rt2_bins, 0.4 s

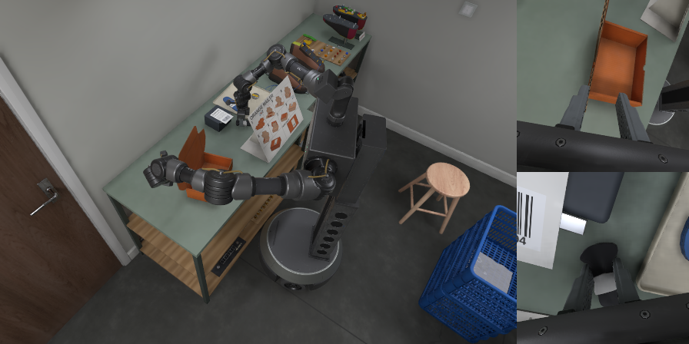R 523 -381 12, 1 -1 -100, 16 -99 1, 26. L 653 236 250, -10 -64 -76, -99 4 10, 36. Base. Camera 195 1020 1443, 8 -59 -80, -97 -22 6

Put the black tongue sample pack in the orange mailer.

0 128 128 128 128 128 128 211 128 128 128 128 128 128 171 128 128 128
